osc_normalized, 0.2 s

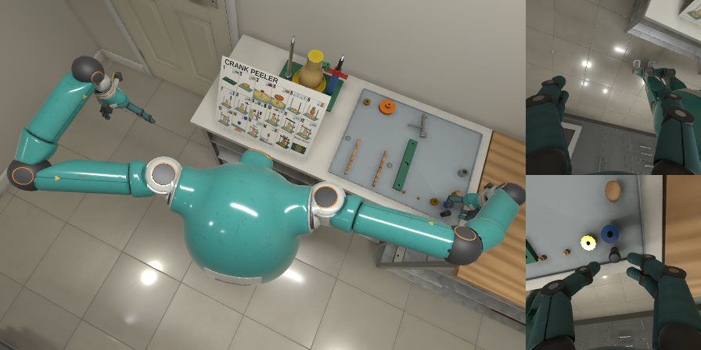R 151 -751 89, 1 1 -100, -44 -90 -2, 37, tips 0 -27 145, 12 27 147, -12 27 146. L 232 430 278, 0 0 -100, 0 -100 0, 126, tips 0 75 145, 12 -74 147, -12 -74 147. Base. Camera -161 -84 1131, 30 5 -95, 17 -99 0

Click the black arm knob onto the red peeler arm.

[-0.013, 0.003, -0.056, -0.014, -0.003, 0.000, 0.41, 0.000, 0.000, 0.000, 0.000, 0.000, 0.000, 0.000, 0.000, 0.000, 0.000, 0.000, 0.000, 0.000, 0.000, 0.000, -1.00, 0.000, 0.000, 0.000, 0.000, 0.000, 0.000, 0.000, 0.000, 0.000, 0.000, 0.000, 0.000]
